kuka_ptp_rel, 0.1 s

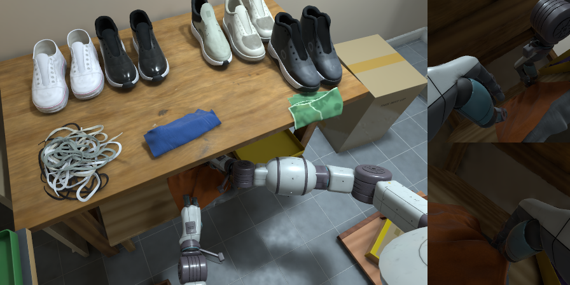R joints 94 22 -73 86 -5 -50 70, 936 79 383, 42 11 -90, 87 22 44, 0, tips 17 61 149, 31 56 152, 5 66 156. L joints 35 31 -8 118 16 -17 12, 750 225 438, 69 -20 -70, -67 20 -72, 15, tips 22 -39 153, 30 -75 155, 6 -75 155. Torso joints 89. Base. Camera 342 345 1495, 50 -25 -83, -43 -90 1

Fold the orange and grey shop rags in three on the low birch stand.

L: PTP_REL {A1 3.65, A2 2.46, A3 -2.45, A4 -1.68, A5 2.65, A6 -1.64, A7 0.36}
L: GRIP(5.6)
L: SET_thumb({thumb_x 0.4, thumb_y -1.6, thumb_z 0.0})
L: SET_index({index_x 0.0, index_y 1.9, index_z 0.0})
L: SET_middle({middle_x 0.0, middle_y 1.9, middle_z 0.0})
